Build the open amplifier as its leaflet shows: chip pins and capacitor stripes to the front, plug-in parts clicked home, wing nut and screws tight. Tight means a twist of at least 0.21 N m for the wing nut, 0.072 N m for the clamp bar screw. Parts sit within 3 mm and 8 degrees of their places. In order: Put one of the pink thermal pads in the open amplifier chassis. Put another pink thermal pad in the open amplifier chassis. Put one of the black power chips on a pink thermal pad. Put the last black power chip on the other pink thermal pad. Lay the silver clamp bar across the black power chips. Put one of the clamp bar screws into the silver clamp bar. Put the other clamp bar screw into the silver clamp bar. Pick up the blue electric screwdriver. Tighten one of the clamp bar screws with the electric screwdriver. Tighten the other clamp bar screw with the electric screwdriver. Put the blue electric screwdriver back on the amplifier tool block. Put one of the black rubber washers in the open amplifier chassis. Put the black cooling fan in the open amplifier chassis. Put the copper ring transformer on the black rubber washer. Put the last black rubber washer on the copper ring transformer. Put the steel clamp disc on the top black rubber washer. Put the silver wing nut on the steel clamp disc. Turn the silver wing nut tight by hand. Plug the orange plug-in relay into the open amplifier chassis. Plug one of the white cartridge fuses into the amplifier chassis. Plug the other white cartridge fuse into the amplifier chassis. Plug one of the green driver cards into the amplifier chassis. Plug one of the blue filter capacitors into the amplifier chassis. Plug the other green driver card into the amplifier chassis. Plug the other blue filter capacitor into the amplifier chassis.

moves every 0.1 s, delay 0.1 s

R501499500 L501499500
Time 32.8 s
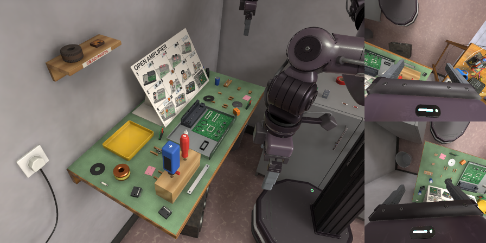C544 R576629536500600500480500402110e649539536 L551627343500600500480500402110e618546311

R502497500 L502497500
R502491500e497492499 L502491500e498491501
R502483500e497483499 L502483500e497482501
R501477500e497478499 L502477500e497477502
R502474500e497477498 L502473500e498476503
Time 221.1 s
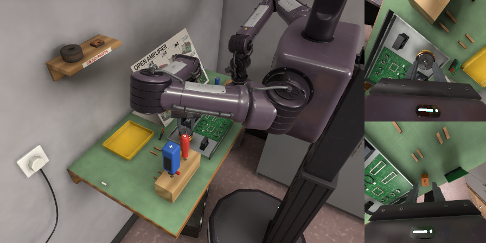C544 R565693473507599487587500549036e601594534 L505689435500600500400500497038e484592370

L500499499500500500462
hold
hold
hold
hold
hold
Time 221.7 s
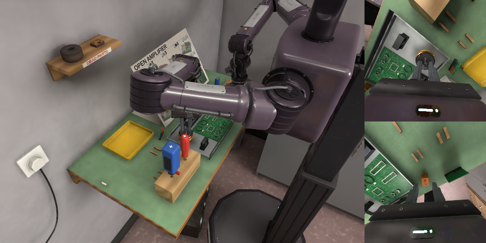C544 R565693473507599487587500549036e601594534 L505688435500600500400500497009e484592370

hold
hold
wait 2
L500500499501521500500e501494501
L500500499501541500500
L500500499500548500500
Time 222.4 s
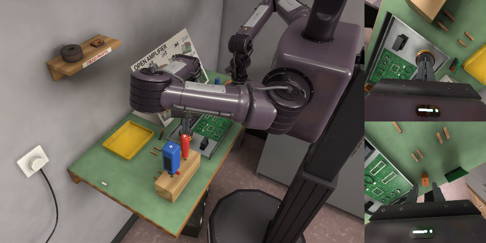C544 R565693473507599487587500549036e601594534 L505688435500600500401500510002e484591370

L500500499500549500500
L500500499500549500500e502489505
L500500499501549500500
L500500499501549500500
L500500499500549500500e503489506
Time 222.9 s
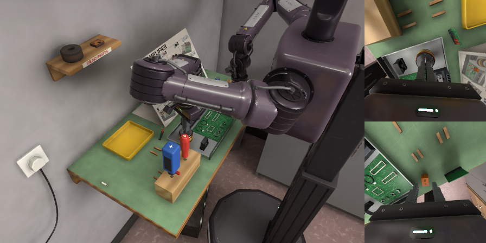C544 R565693473507599487587500549036e601594534 L505688435500600500448500586002e485586372

L499500499500549500500
L499500499501548500500
L499500499501548500500e504489505
L499500500500549500500
L499500500500550500500
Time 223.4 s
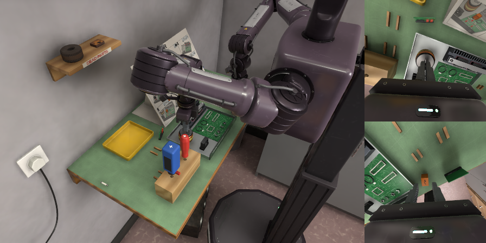C544 R565693473507599487587500549036e601594534 L505688434500600500537500593002e487579374

L499500500500549500500
L500500500500550500500e505488507
L500500500500548500500
L500500499500487500500
hold
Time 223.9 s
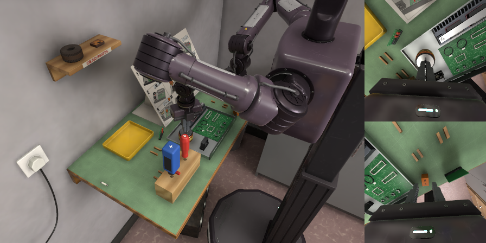C544 R565693473507599487587500549036e601594534 L505688434500600500596500528002e490574377

hold
hold
hold
R501507499 L500500500500498500515
R501515499500499500500 L500500500500498500507
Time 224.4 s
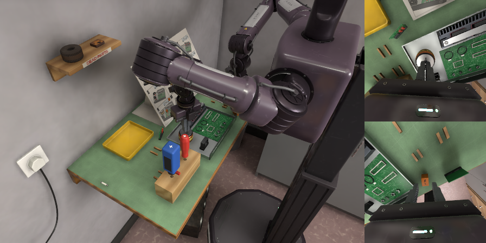C544 R565694473507599487587500549036e601594534 L505689434500600500585500552002e489576376

R501516499
R501513499
R501507499
hold
R501499499 L502499498
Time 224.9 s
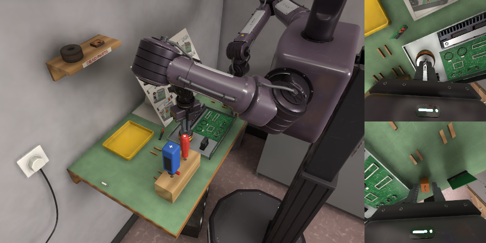C544 R565700473507599487587500550036e599598534 L505689435500600500585500553008e489576376

R500499499500500500476
hold
hold
hold
hold
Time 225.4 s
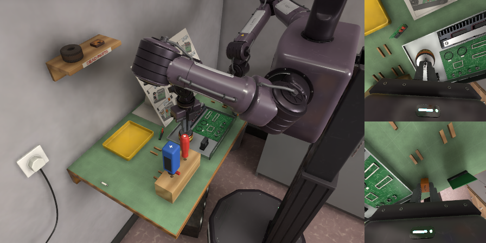C544 R565700473507599486587500550019e599598534 L505689434500600500585500553008e488576376

hold
hold
R501500499501500500490
hold
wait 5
R501492500500502500500 L498491497
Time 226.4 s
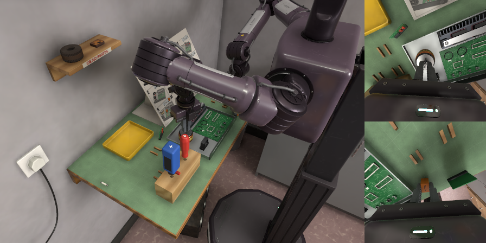C544 R565700473507599487587500550019e599598534 L505689434500600500585500553008e488576376

R501484500500505500500 L493483493501499501500
R499480497500508500500 L480484484502496502500
R497481494500509500500 L467490474503493502500e498502459
R491481490500512500500 L457495467504491502500e496518446
R486482487500515500500 L452498463505490503500e500524443
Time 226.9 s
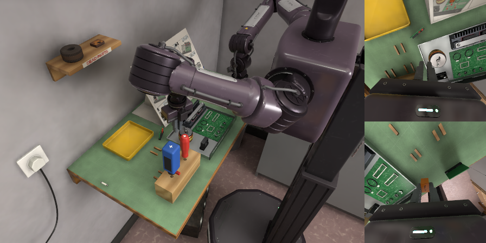C544 R564692472505599486593500538019e602595534 L494682427497600503580500560008e488574364

R482486483500518500500 L451500462504489504500e505523446
R479489480500521500500 L451499463504488505513
R477492478500524500500e471497489 L452499464504487506500e511519458
R475495477499525500500e469498486 L451499463504487506500
R473498476499525500500 L451499463504487506500
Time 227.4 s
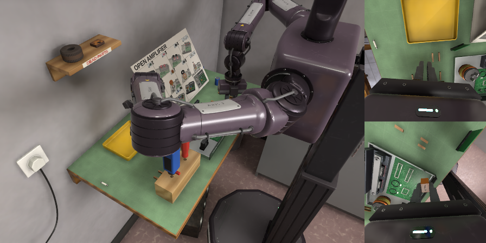C544 R552685462500599485600500499019e591592531 L465682407488599510565500576010e491586335

R473501476500525500500 L451498464504488506500e511515477
R474503477500523501500 L452499464503489506500
R477504479500521501500 L454503464502489506500
R480507482500517501500 L458508468502491505500
R484510485500512500500 L465514473502494503500
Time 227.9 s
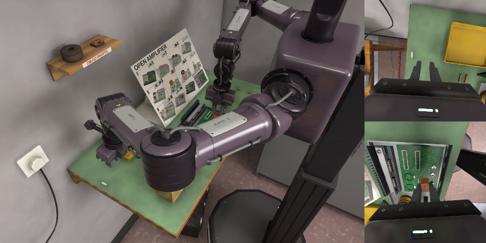C544 R537687449493599486590500457019e573594523 L438683387476596513547500588021e497593322

R488511490500507500500 L477522482501497502500
R493512494500504501500 L488527491
R498514497 L497523497
R501513500 L501516501
R502508501 L503510501
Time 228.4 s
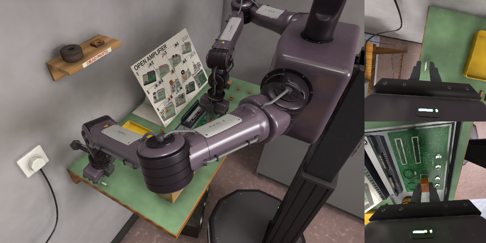C544 R532694445492599487586500448019e566600517 L428696380474596513543500590021e495597324

R502502500 L503504501
R501499500 L502501500
hold
hold
hold
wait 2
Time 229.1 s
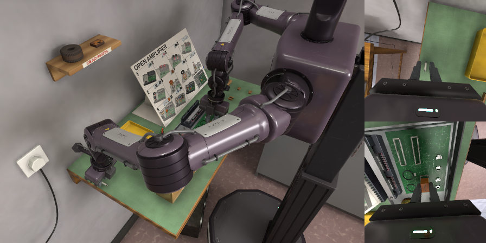C544 R532695445492599487586501448019e566601517 L428698380473595513543500590021e495598324

R502499501 L502498501
hold
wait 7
R501501501500501500500
R501502501
R501504501
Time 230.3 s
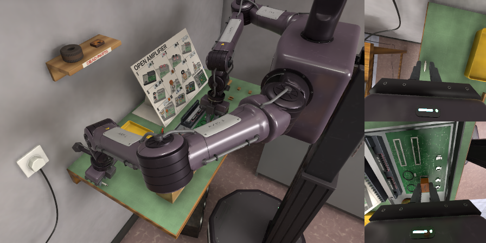C544 R532696446492599487585500448019e566601517 L428698381473595513543500590021e495598324

R501504500
R501504500
R501504501
R501504501
R501504500
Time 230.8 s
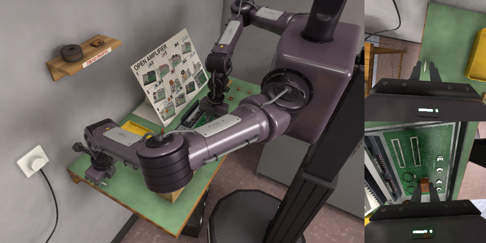C544 R532698446492599487585500448019e566602517 L428698381473595513543500590021e495598324

R501505500500500500500e497500496
R501500500
Re500503499
hold
hold
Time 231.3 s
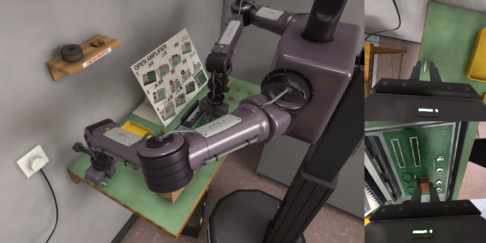C544 R532698446492599487585500448019e566602517 L428698381473595513543500590021e495598324

hold
hold
R501499500
R501498500
hold
hold
R502499500
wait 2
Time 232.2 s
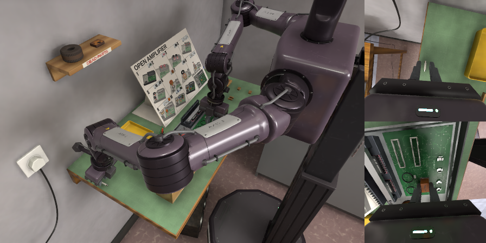C544 R532698446492599487585500448019e566603517 L428698381473595513543500590021e495598324

hold
R501499500500500500515 L503503500500502500500
R501499500500500500508 L505507500500504500500
L504509499
L502508500
R502500501 L502505501
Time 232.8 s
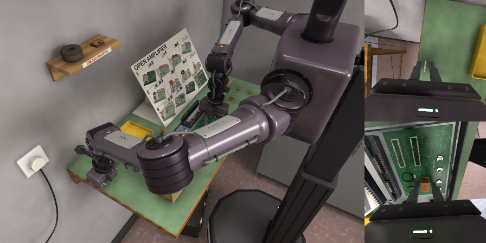C544 R532698445492599487585500448027e566602517 L429701380474596514546500589021e495599324

hold
L501499500
L501499500500500500478
hold
hold
hold
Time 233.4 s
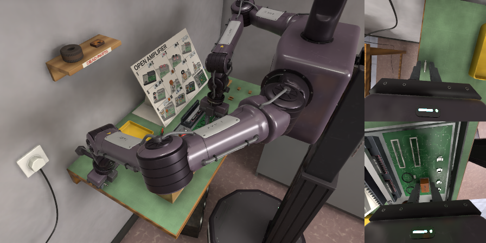C544 R532698446492599487585500448027e566603517 L429702380474596514546500589014e495600325

hold
hold
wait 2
R501487500500502500500 L501487500500502500500
R501474504499504500500 L502475500500503500500
R504471518499507501500 L504465503500506501500
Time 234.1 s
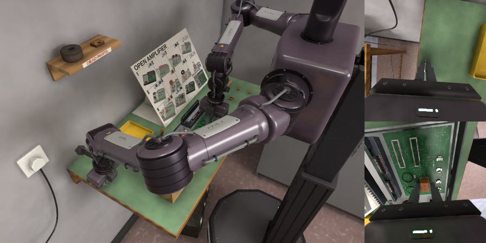C544 R532696446492599487585500447027e566602517 L429700380474596514548500588005e495599324

R507475535498511502500 L509461507500510501500
R509482550497514502500 L516463515500512500500
R510489559497517502500e563495533 L524470521499513499500
R510493561497519503500e566497525 L531479528499515500500e499492502
R510493561497520503500e567501518 L536487532500517500500
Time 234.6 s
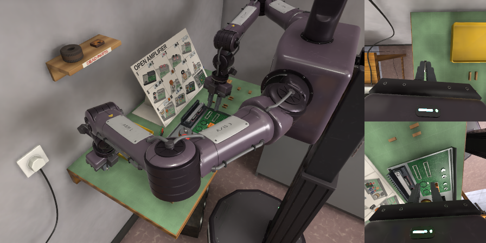C544 R535684466485598485570500429027e590596531 L436682386477595519563500578005e499595319

R510493561497522504500e566503510 L541492536501520500500
R510493561498523504500 L545497539500523499500
R509492561498523504500 L547498540500525500500
R507493563499523505516 L549500540500526500500e489494516
R504494563499524505500 L551500538500526499500e488492518
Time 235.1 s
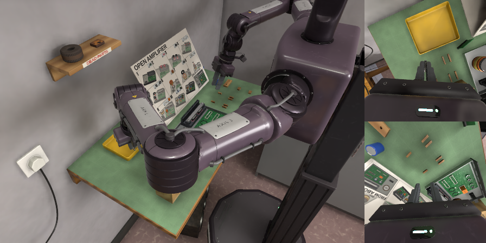C544 R541680500473596489535499406027e627598535 L459678406485595526588501547005e497593322

R499496564499525505500 L552500535500526499500e488492520
R493498563500524505500 L554500532501526500500
R488499562501524505500 L556499529501525500500
R485501562501523505500 L557499525500524499500
R483502562502522505500 L558499523500524499500
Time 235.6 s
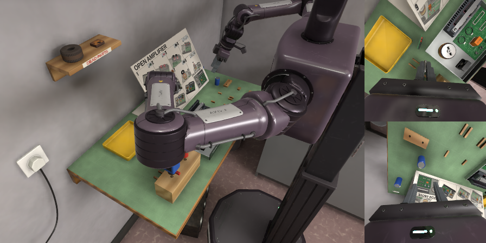C544 R540679536462592503490499401043e640600532 L488678424499595530600501499005e492589333

R483501561502522505500e481497504 L559500520500523500500
R484501560502521505500e477496505 L559500518500521500500
R481502555503518504500 L557502517500518499500
R477506545503515503500 L554505516500515499500
R469510529502512503500 L546511514501511500500e494503543
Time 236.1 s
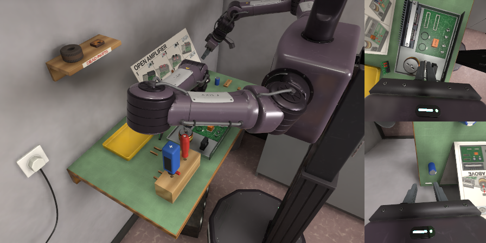C544 R531681570459589522452499412043e630599535 L521679435512596526591500459005e486587352

R463514513502510502500 L538517511501507500500
R466519502502508501500 L527524507
R473522496501505501500 L516529503
R484521494501502501500 L507527500
R494516496 L502521499
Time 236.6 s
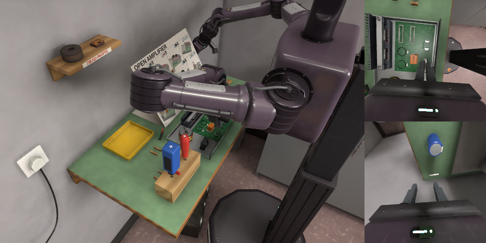C544 R515690579461587531437499422043e610603536 L539690441515596525586500448005e484593372

R500510498 L501511499500501500500
R501505498
hold
L499499498
hold
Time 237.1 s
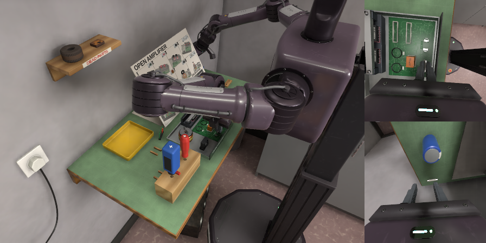C544 R514696579461586532437500422043e607606535 L540696441515596525585500448005e484597373

hold
hold
hold
R500498497
L500500498
R500498497
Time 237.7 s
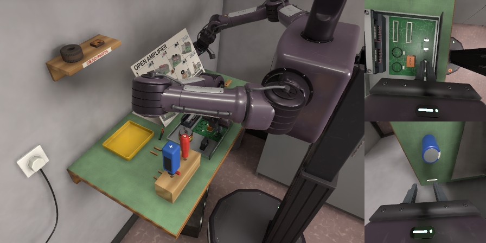C544 R513696579461586532437500422043e607606535 L539696441515596525585500448005e484597373

L500500498
hold
hold
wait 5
L500500499
L500502499501499500500
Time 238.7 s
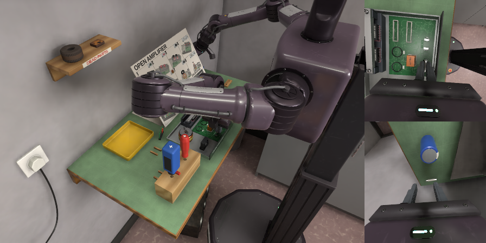C544 R513695578461586532437500422043e607606535 L539696440515596525585500448005e484597373

L500504499
L500505499
L501505499
L501505498
L500505499
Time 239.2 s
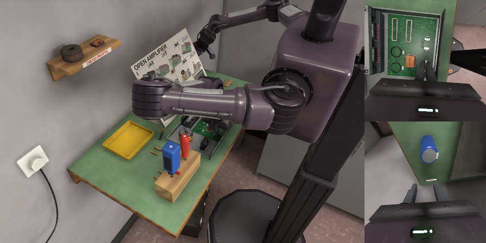C544 R513695578461586532437500422043e607606535 L539698440515595526586501448005e484599373

L500506498
L500506498
L500500499500500500500
hold
hold
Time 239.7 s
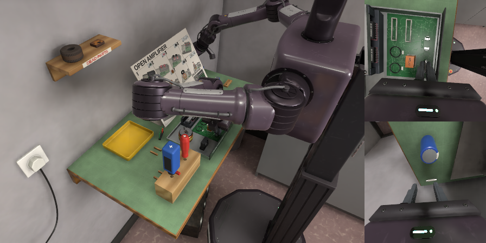C544 R513696578461586532437500422043e607606535 L539699440515595526586500448005e484600373

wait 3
L500499499500500500500
L500498499
hold
hold
R500499498
R498500498500499500500
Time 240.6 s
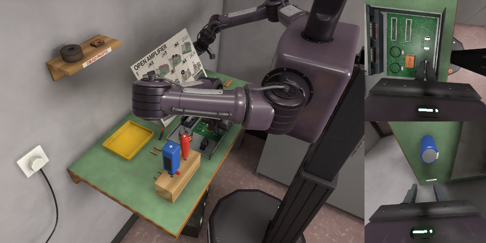C544 R513695578461586532437500422043e607606535 L539699440515595525586500448005e484600373

R496501498500498499500
R495502498499498499500
R496502498499498499500
R497501497500498499500
R496501497500498499500
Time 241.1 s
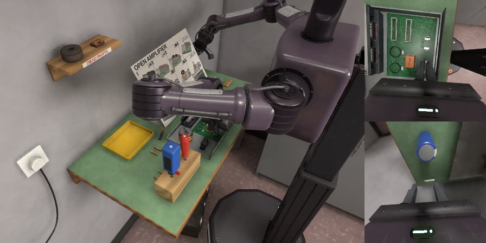C544 R511697578461587529440500420043e604606535 L539699440515595525586500448005e484600373

R496501498499498499500
R496502498499498499500
R497502498499498499500
R497502498500498499500
R497502498500499499500
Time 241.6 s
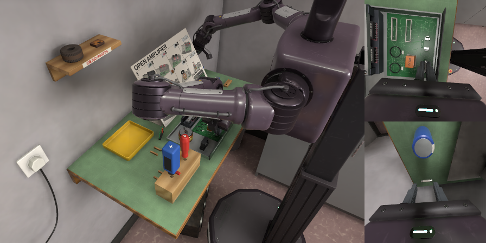C544 R508698578461588526443499418043e601607534 L539699440515595525586500448005e484600373

R497503498
R499504499
R499504498
R499503498
R500503498
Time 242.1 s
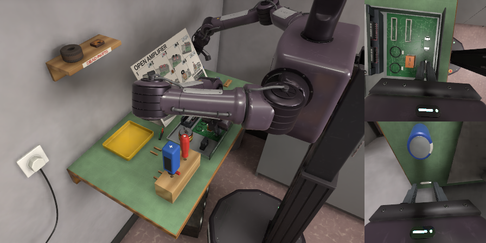C544 R507701577462589526443500418043e598608534 L539699440515595525586500448005e484600373

R501504499
R501503499
hold
hold
L500500499
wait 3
R500501499 L500500499500500500515
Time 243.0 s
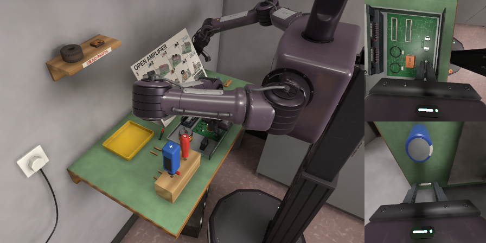C544 R507702577462589526443500418043e597609533 L539699440515595526586500448005e484600373

R500499499500500500486 L500500499500500500508
hold
hold
hold
hold
R501499499500500500496 L501499499
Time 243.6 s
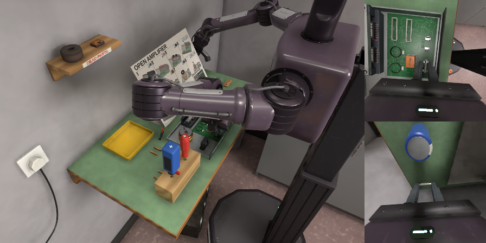C544 R507702577462589526443500418031e597609533 L539699441515595526586500448013e484600373

hold
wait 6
R506488500500496500500 L496490495
R512477501500492499500 L490479491
R521468503499486498500 L479473483499499501500
R530466502498481497500 L466471477497497502500
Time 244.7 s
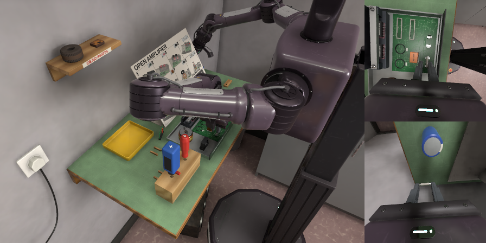C544 R510696578461589522451500413031e601607534 L535693438515596526586500448013e484597369

R536470493498478497500 L455472480493492503500
R536478479499476496500 L447474485489488504517
R534489463499471495500e529489501 L443477492487485505500e505475506
R531497449499466495500e525492500 L441480497486485505500
R530502441500462494500e518495499 L440483502488488504500
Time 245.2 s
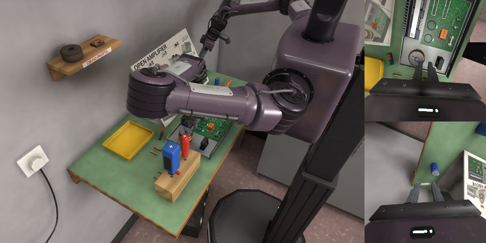C544 R528684567461592502497500400031e620599536 L508679431504599511594500466013e486584357

R530504438501459493500e510496499 L442488507491491503500
R529504439502457494500 L448500511
R529504441503457494500 L457512514
R530504443504458495500 L472523511
R529504444505457495500 L486529506500500501500
